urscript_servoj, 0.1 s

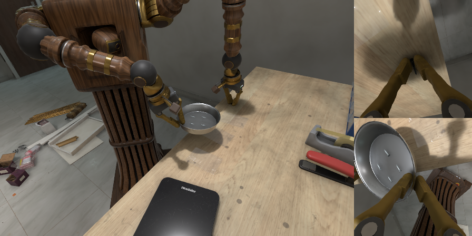R joints 92 -19 70 59 115 51 -120, 416 252 95, -8 41 -91, 16 -89 -42, 4. L joints 128 31 -35 122 9 3 -110, 222 518 15, -12 17 -98, -83 -56 0, 7. Torso joints 453. Camera 916 208 499, -79 6 -61, 12 99 -6
servoj([1.6083, -0.3384, 1.2139, 1.0284, 2.0083, 0.8854, -2.0956]) # right
rq_move(245) # right
servoj([2.2328, 0.5495, -0.6052, 2.1298, 0.1633, 0.0468, -1.9121]) # left
rq_move(238) # left
set_torso([0.453])

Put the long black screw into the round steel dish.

servoj([1.6086, -0.3356, 1.2150, 1.0321, 2.0082, 0.8829, -2.0954]) # right
rq_move(255) # right
servoj([2.2518, 0.5374, -0.6169, 2.1397, 0.1620, 0.0350, -1.9117]) # left
rq_move(246) # left
